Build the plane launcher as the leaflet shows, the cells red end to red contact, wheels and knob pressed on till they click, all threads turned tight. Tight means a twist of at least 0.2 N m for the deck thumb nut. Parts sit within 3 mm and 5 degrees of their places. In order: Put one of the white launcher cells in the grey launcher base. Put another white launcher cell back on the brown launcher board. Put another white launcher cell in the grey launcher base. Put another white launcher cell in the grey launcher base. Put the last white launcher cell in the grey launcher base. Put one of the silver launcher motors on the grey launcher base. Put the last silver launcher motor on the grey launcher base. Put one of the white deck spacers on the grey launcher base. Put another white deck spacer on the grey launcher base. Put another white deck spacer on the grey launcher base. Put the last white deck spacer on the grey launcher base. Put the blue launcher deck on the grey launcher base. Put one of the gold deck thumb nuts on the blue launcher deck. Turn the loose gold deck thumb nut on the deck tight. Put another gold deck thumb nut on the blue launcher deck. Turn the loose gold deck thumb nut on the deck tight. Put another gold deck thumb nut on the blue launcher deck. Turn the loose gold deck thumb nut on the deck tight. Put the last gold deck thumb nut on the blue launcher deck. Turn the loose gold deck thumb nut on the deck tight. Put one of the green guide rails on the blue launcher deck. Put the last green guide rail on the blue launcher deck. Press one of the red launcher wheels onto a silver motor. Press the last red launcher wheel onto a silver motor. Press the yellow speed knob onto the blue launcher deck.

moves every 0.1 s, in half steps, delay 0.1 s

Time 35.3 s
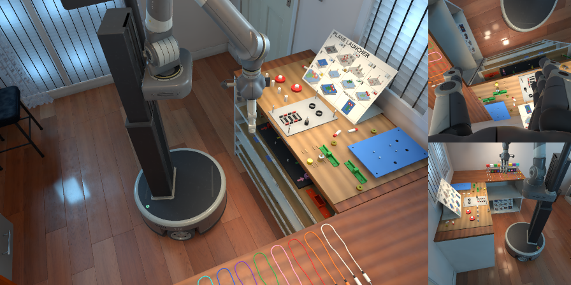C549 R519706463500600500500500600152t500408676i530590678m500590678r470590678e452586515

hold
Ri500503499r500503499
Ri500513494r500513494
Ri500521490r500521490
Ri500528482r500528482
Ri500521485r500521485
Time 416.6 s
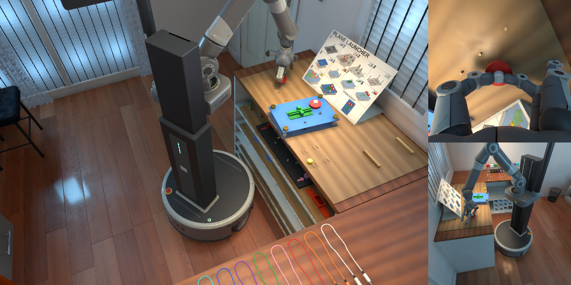C549 R580777602500600500541500591014t500478657i530604673m500516660r470607670e533631567

R513468392502514499500r500492505
R517470388502516499500
R523470388500516500500
R531472392500516503500
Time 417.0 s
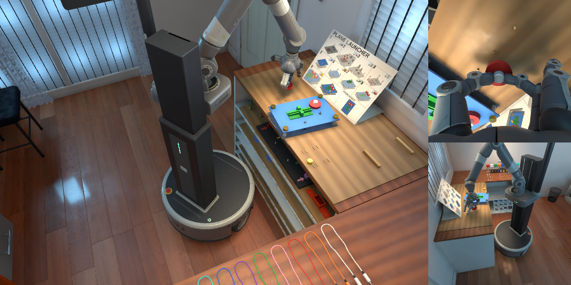C549 R583770578501600501551498586014t500478657i530603673m500516660r470599675e528624554

R538472394500516503500
R548470396500516500500
R557470401499514498500
R563472404500514500500
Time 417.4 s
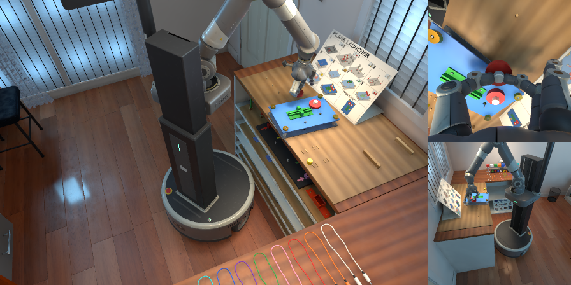C549 R592764555501600502561498579014t500478657i530603673m500516660r470598675e526622543

R568474407500516500500
R568482413500514500500
R560494422499512498500
R547508441499510498500
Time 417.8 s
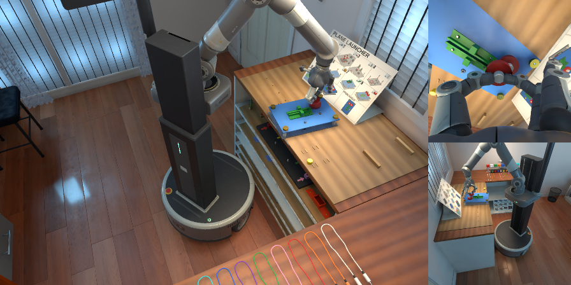C549 R607759534501600502569498572014t500478657i530603673m500516660r470598675e531625535

R528520465499506498500e526522478
R513524484e518516484
R506516492
R504508499
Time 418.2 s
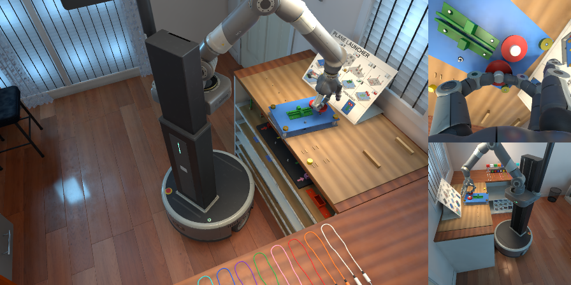C549 R613763527501600502572498570014t500478657i530603673m500516660r470598675e537630530

R503506500
R500506500
R500504500
R500504500
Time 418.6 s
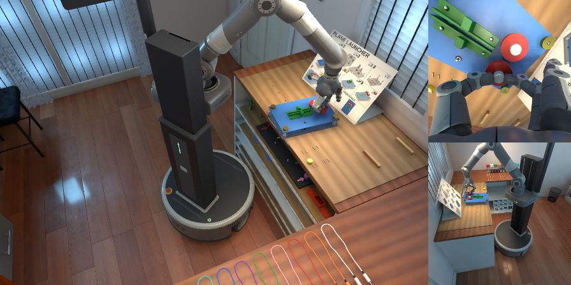C549 R614764527501600502572498570014t500478657i530603673m500516660r470598675e538631530

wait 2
R500500500
hold
Rt500516492m500473482
hold
R500504500
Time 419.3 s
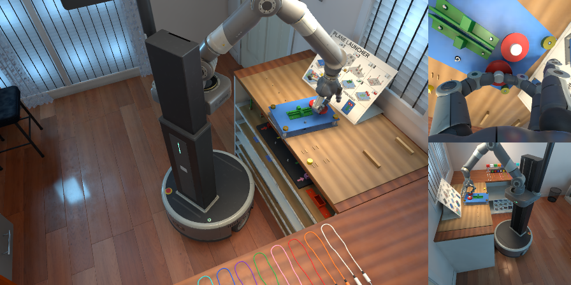C549 R614765527501600502572498570014t500478657i530603673m500516660r470598675e538631530

R501514502503502500500
R503520500
R502518499
R500514500
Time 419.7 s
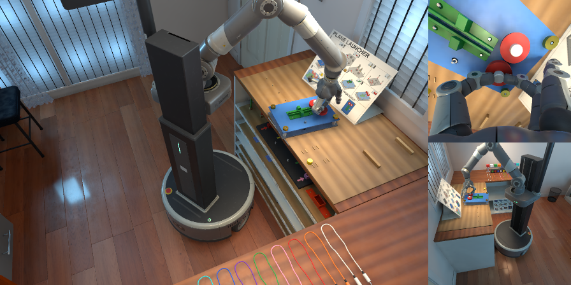C549 R614768527501600503572497569014t500478657i530603673m500516660r470598675e540633529

R498510501
R500506500
hold
hold
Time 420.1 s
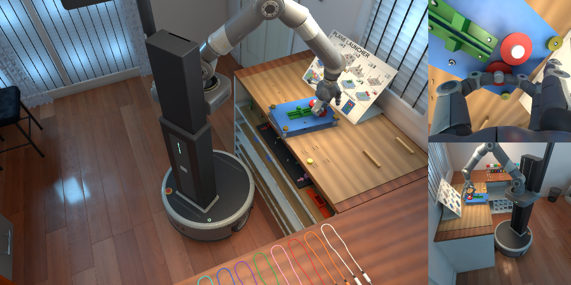C549 R614770527501600503572497569014t500478657i530603673m500516660r470598675e541634529

hold
R500508500
R500516500
R500520500
R498526501
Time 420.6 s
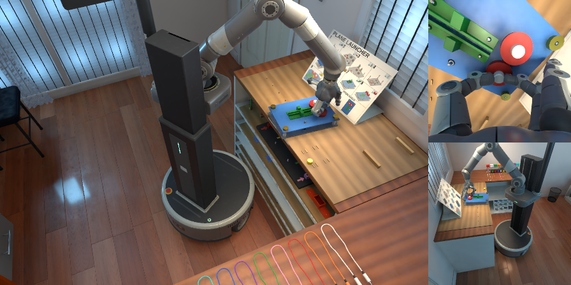C549 R614771527502600503572497569015t500479657i530603673m500516659r470598675e541634529

R498530501t500516492m500474484
R498532501
hold
hold
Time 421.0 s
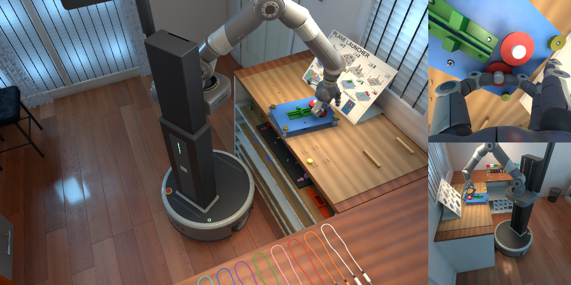C549 R614772527502600502572497569015t500478656i530603673m500517658r470598675e542635529

R498520501
R498510501
R498502501
R498494501
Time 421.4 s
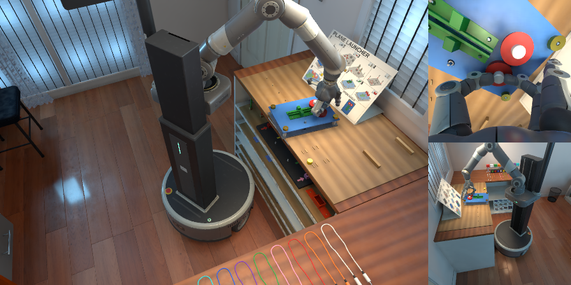C549 R614771527501600502572498569015t500478656i530603673m500516659r470598675e542635529

R500492500
R500490500
hold
hold
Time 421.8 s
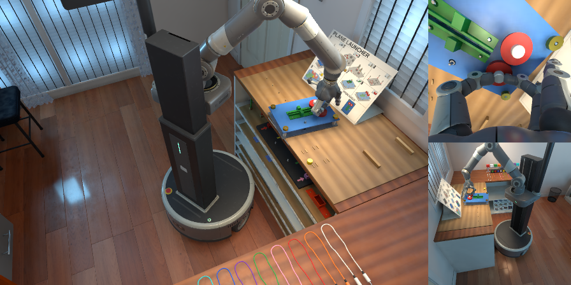C549 R614770527501600503572497569014t500479657i530603673m500517660r470598675e541634529

Rt500512493i500504498m500479487
R500496500t500504498i500501499m500492497
Rt500499500i500501500m500501500
R500494500t500498500i500499501m500502500
Rt500497499i500496503m500503499
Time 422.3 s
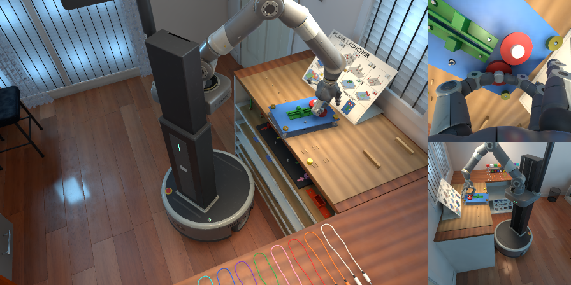C549 R614770527501600503572497569016t500478658i530604673m500517661r470598675e541634529

R500494500t500496499m500503499
R497480500t500490500i500510493m500511499r500513492
R496464493t500493500i500510493m500510500r500519487
R484466463498504501500i500518487m500507500r500520487
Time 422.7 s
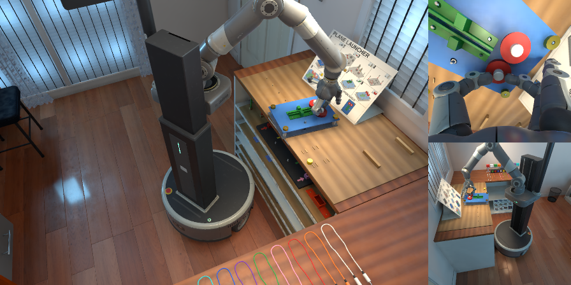C549 R614768527501600503572497569025t500473657i530601675m500522660r470600675e539632529

R473480431498508501500i500512491r500515489
R463498411500510500500t500500501r500510493
R460512400500510500500t500500501i500515488r500505496
R458520399498510501500
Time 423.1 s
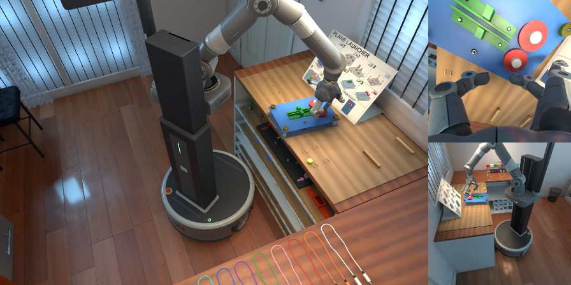C549 R609763514502600502576498565037t500468657i530612667m500529660r470621661e534629525

R461524399498512501500
R461526399498512501500i500505496r500501499
R460526398498510501500r500501499
R460528400498510501500
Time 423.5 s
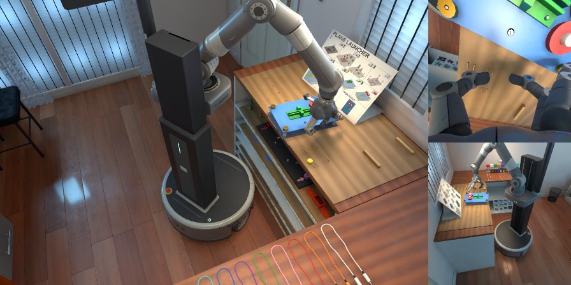C549 R600768491501600501581499559037t500469658i530624658m500529660r470624658e533630515

R461528405500510500500
R466528414500510500500
R473528428498508501500
R484526451497506500500
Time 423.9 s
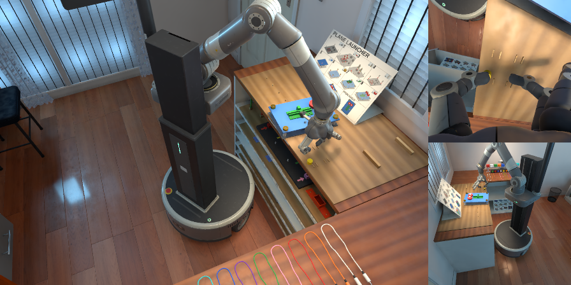C549 R591774470500600502585499552037t500469658i530624657m500529660r470625657e532634504

R492522472
R498514489
R500510494
hold
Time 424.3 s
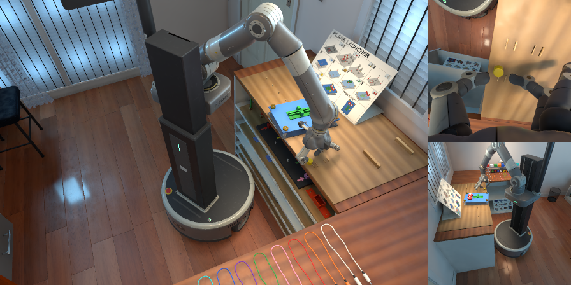C549 R589779462500600501587499550037t500469658i530624657m500529660r470625657e533638500

hold
hold
hold
R500512500
R498522501500500503500
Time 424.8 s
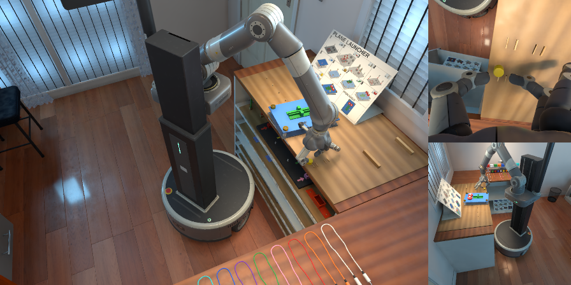C549 R589780462501600500587499550037t500469658i530624657m500529660r470625657e533638500

R498524501
R500520500
R500512500
R500508500
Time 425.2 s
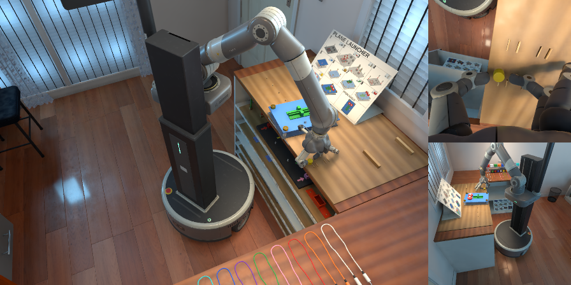C549 R589785462499600500587501550037t500469658i530624657m500529660r470625657e536641499

hold
hold
hold
Rt500505500m500495500
hold
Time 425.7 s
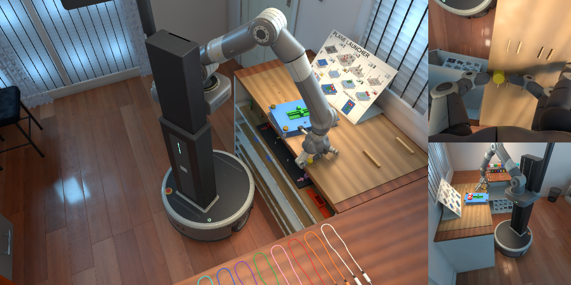C549 R589786462499600500587500550037t500469658i530624657m500529660r470625657e536642499

Rt500505500
Rt500504500m500495500
Rm500495500
Rt500503500m500495500
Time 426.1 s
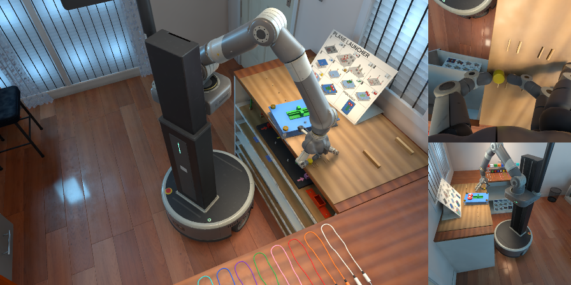C549 R589786462499600500587500550027t500474658i530624657m500524660r470625657e536642499

Rt500503500m500495500
Rt500504499m500495500
Rt500502498i500499500m500495498r500499501
Rt500509494i500496504m500484490r500495504
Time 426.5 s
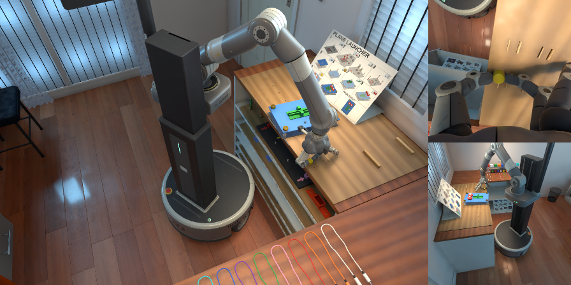C549 R589786462499600500587500550020t500476658i530624657m500519660r470625657e536642499

Rt500516490i500493506m500474482r500493506
Rt500518489i500492506m500471480r500493506
Rt500519490i500492506m500470481r500492506
Ri500492506r500492506
